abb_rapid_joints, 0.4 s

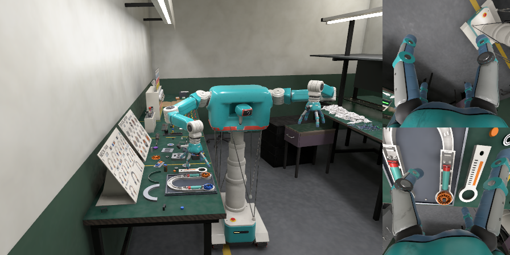R joints 64 57 -58 79 -100 91 73, 536 -353 896, -1 -3 -100, -77 64 -1, 106, tips 0 -60 124, 96 0 109, 0 60 123, -96 0 109. L joints 65 81 -39 114 -78 106 -40, 394 359 1072, 0 0 -100, 0 -100 0, 126, tips 0 73 123, 73 0 123, 0 -73 123, -73 0 123. Torso joints 438. Base. Camera 1859 -408 1516, -95 3 -30, 4 100 -2
T_ROB_R: MoveAbsJ [63.9,56.5,-57.8,78.8,-100.2,90.6,73.0], vmax, fine, tool0;
T_ROB_R: g_MoveTo 106.3;
T_ROB_R: Set_thumb [0.0,-59.9,123.5];
T_ROB_R: Set_index [95.6,0.0,109.1];
T_ROB_R: Set_middle [0.0,59.8,123.4];
T_ROB_R: Set_ring [-95.7,0.0,108.7];
T_ROB_L: MoveAbsJ [64.7,80.7,-38.8,113.6,-77.8,106.4,-39.9], vmax, fine, tool0;
T_ROB_L: g_MoveTo 126.1;
T_ROB_L: Set_thumb [0.0,72.7,123.1];
T_ROB_L: Set_index [72.8,0.0,123.1];
T_ROB_L: Set_middle [0.0,-72.8,123.1];
T_ROB_L: Set_ring [-72.8,0.0,123.1];
Set_torso [437.9];
Set_base [0.0,0.0,0.0];

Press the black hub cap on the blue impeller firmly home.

T_ROB_R: MoveAbsJ [70.4,49.5,-64.9,78.9,-105.4,96.0,55.7], vmax, fine, tool0;
T_ROB_R: g_MoveTo 79.9;
T_ROB_R: Set_thumb [0.0,-50.3,123.1];
T_ROB_R: Set_index [96.4,0.0,108.8];
T_ROB_R: Set_middle [0.0,40.5,120.9];
T_ROB_R: Set_ring [-95.8,0.0,108.8];
Set_base [-0.1,0.0,0.0];
